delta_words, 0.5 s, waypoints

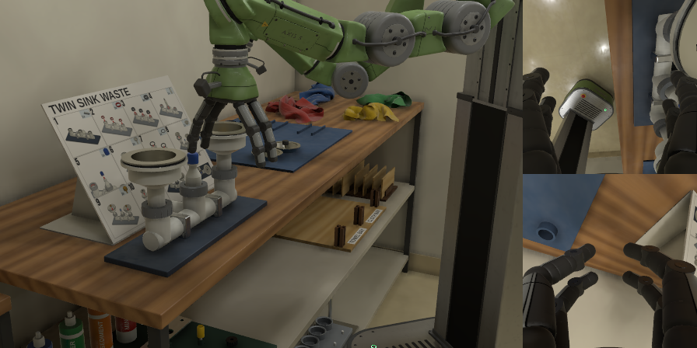R -120 307 1618, -41 91 -5, 11 0 -99, 29, tips 19 -23 146, 18 23 147, -18 23 146, -18 -23 146. L -51 285 1024, 0 100 0, -83 0 56, 126, tips 18 74 147, 18 -74 147, -18 -74 147, -18 74 147. Base. Camera 492, 0 31 95, 100 0 0

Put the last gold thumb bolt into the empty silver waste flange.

R right 6 down 42 away 193 cw 23 open 1t500500500i500500500m500500500r500500500 L right 0 B500500500
